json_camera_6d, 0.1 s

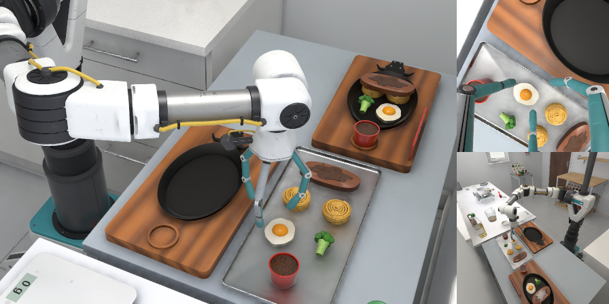R 76 106 1152, -2 77 64, 36 -59 72, 75, tips 0 -44 199, 38 22 200, -38 22 199. Base. Camera 1763, 0 -75 -67
{"arm": {"position": [0.076, 0.106, 1.152], "rotation": [-0.935, -0.243, 0.260, 0.355, -0.592, 0.723], "gripper": 0.075, "thumb": [0.000, -0.044, 0.199], "index": [0.038, 0.022, 0.200], "middle": [-0.038, 0.022, 0.199]}, "base": [0.000, 0.000, 0.000]}

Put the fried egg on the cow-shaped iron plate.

{"arm": {"position": [0.093, 0.115, 1.146], "rotation": [-0.938, -0.234, 0.256, 0.347, -0.611, 0.711], "gripper": 0.075, "thumb": [0.000, -0.044, 0.200], "index": [0.038, 0.022, 0.200], "middle": [-0.038, 0.022, 0.200]}, "base": [0.000, 0.000, 0.000]}
